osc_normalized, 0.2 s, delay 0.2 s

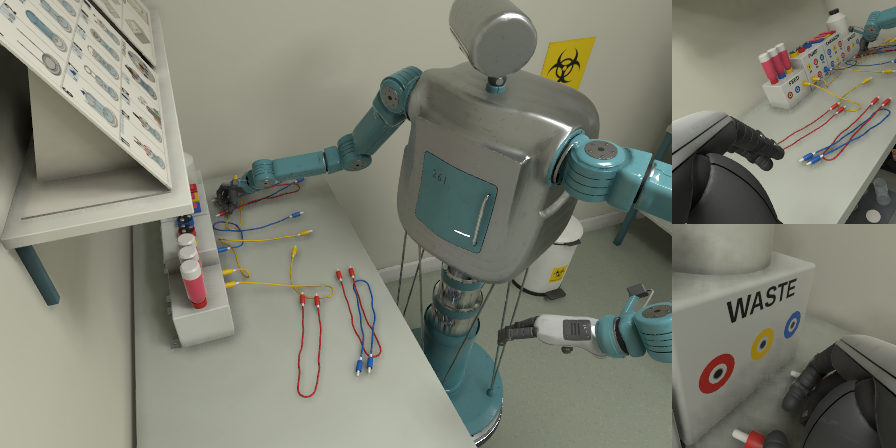R 376 -686 10, 52 -7 -85, -13 -99 0, 11, tips 18 29 106, 18 66 108, 6 43 74. L 292 327 250, -18 -34 -92, -64 75 -15, 96, tips 15 12 123, 21 -106 124, 4 -106 125. Base. Camera 920 491 978, -51 -58 -64, -75 66 0

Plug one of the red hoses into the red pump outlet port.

[0.001, 0.027, -0.034, 0.000, 0.000, 0.000, 0.75, 0.000, 0.000, 0.000, 0.000, 0.000, 0.000, 0.000, 0.000, 0.000, 0.000, 0.000, 0.000, 0.000, 0.000, 0.000, -1.00, 0.000, 0.000, 0.000, 0.000, 0.000, 0.000, 0.000, 0.000, 0.000, 0.000, 0.000, 0.000]
